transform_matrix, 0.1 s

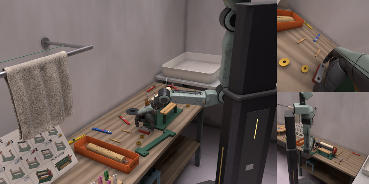R 282 413 42, 0 0 -100, 77 64 0, 58, tips 20 3 149, 20 108 150, 8 52 90, -13 48 80. Base. Camera -1041 852 866, 88 -27 -39, -31 -95 -3
matrix: -0.642 0.766 -0.001 0.282 0.766 0.642 0.001 0.413 0.001 -0.001 -1.000 0.042; gripper: 0.058; thumb: 0.020 0.003 0.149; index: 0.020 0.108 0.150; middle: 0.008 0.052 0.090; ring: -0.013 0.048 0.080
base: 0.000 0.000 0.000

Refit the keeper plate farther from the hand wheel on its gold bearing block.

matrix: -0.642 0.767 -0.001 0.282 0.767 0.642 0.002 0.413 0.002 0.001 -1.000 0.036; gripper: 0.053; thumb: 0.020 0.008 0.149; index: 0.020 0.102 0.150; middle: 0.008 0.052 0.089; ring: -0.013 0.048 0.079
